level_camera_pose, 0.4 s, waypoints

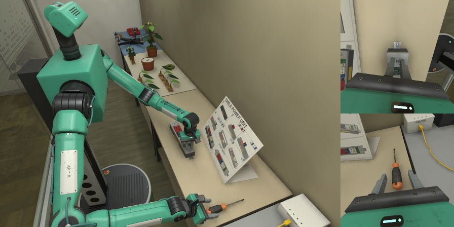R 151 883 425, 79 56 27, 32 -1 -95, 60. L 75 883 787, -2 100 0, -99 -2 -17, 16. Base. Camera 942, -3 62 78, 100 4 0
R538721356579556527532499405060 L519721447498600500401498483016 B500500500

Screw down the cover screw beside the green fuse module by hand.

L519720447499600500403499526000
